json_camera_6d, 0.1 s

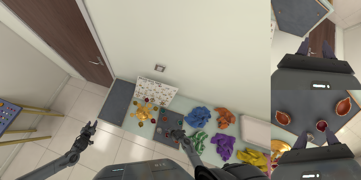R 328 422 884, 0 36 93, 43 84 -33, 62. L -370 286 789, -7 -35 93, -100 9 -3, 47. Base. Head -6 69. Camera 1078, 0 -36 -93
{"right": {"position": [0.328, 0.422, 0.884], "rotation": [0.904, -0.398, 0.158, 0.428, 0.842, -0.327], "gripper": 0.062}, "left": {"position": [-0.370, 0.286, 0.789], "rotation": [0.074, 0.931, 0.359, -0.995, 0.092, -0.034], "gripper": 0.047}, "base": [0.000, 0.000, 0.000], "head": [-0.101, 1.200]}

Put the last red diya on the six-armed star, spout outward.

{"right": {"position": [0.333, 0.447, 0.890], "rotation": [0.931, -0.338, 0.135, 0.364, 0.868, -0.337], "gripper": 0.062}, "left": {"position": [-0.370, 0.285, 0.789], "rotation": [0.074, 0.930, 0.359, -0.995, 0.092, -0.035], "gripper": 0.047}, "base": [0.000, 0.000, 0.000], "head": [-0.098, 1.200]}
